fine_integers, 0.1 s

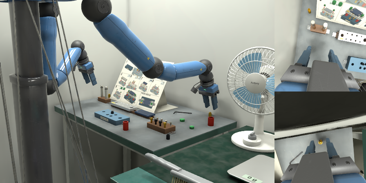R 726 -280 58, 31 0 -95, 0 -100 0, 39. L 372 320 142, 34 0 -94, 1 -100 0, 61. Base. Camera -602 -1268 511, 62 75 -23, 77 -64 0
72618,-27976,5832,31024,-15,4907,3936,37165,31997,14166,30919,105,5497,6100,0,0,0

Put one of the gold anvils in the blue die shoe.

72406,-27784,4094,31024,-5,4912,3936,37169,31995,14168,30922,104,5495,6100,-9,3,1
